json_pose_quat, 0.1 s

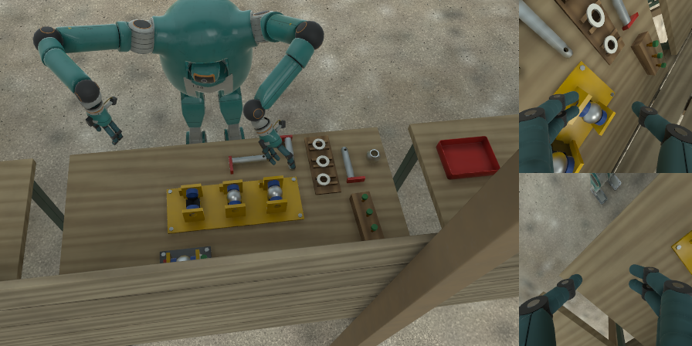R 420 -370 201, -1 -1 -100, 64 76 -1, 66, tips 0 -42 146, 12 41 147, -12 41 147. L 583 239 171, 38 41 -83, 64 53 55, 75, tips 0 46 145, 12 -45 147, -12 -45 147. Base. Camera 1388 30 1558, -48 8 -87, 12 99 2
{"right": {"position": [0.420, -0.370, 0.201], "rotation": [0.002, -0.343, -0.939, 0.004], "gripper": 0.066, "thumb": [0.000, -0.042, 0.146], "index": [0.012, 0.041, 0.147], "middle": [-0.012, 0.041, 0.147]}, "left": {"position": [0.583, 0.239, 0.171], "rotation": [0.092, 0.398, 0.870, 0.277], "gripper": 0.075, "thumb": [0.000, 0.046, 0.145], "index": [0.012, -0.045, 0.147], "middle": [-0.012, -0.045, 0.147]}, "base": [0.000, 0.000, 0.000]}

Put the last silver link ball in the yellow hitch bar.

{"right": {"gripper": 0.067, "middle": [-0.012, 0.042, 0.147]}, "left": {"position": [0.569, 0.303, 0.167], "rotation": [0.019, 0.450, 0.836, 0.313], "index": [0.012, -0.046, 0.147]}}
